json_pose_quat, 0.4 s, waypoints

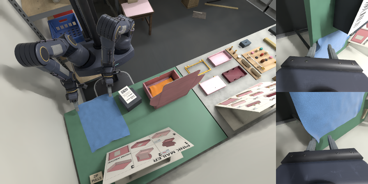R 358 -309 851, 59 -21 -78, 80 2 60, 40. L 355 -71 852, 61 -31 -73, 77 0 64, 39. Base. Camera 855 -50 1754, -42 17 -89, 42 91 -3
{"right": {"position": [0.358, -0.309, 0.851], "rotation": [0.294, 0.685, 0.650, 0.150], "gripper": 0.040}, "left": {"position": [0.355, -0.071, 0.852], "rotation": [0.342, 0.694, 0.618, 0.136], "gripper": 0.039}, "base": [0.000, 0.000, 0.000]}

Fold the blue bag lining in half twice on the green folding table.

{"right": {"position": [0.350, -0.310, 0.843], "gripper": 0.019}, "left": {"position": [0.347, -0.071, 0.844], "rotation": [0.344, 0.694, 0.617, 0.138], "gripper": 0.018}}
